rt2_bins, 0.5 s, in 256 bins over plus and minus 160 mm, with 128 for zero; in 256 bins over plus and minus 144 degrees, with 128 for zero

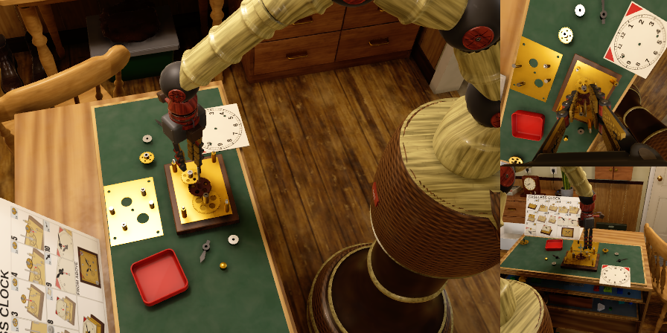R 675 -48 135, 0 0 -100, -76 -65 0, 25. Base. Camera 556 718 1220, -3 -57 -82, -100 1 3

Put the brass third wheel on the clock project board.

0 127 128 113 128 128 128 206 128 128 128
